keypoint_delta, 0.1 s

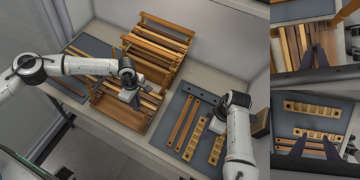R 327 749 255, 0 100 0, -49 0 -87, 53. L 38 768 367, 18 98 -10, -48 0 -88, 15. Base. Camera 846, 3 86 51, 100 -4 0

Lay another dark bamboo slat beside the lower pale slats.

R500500500 L500501500493500487507500513
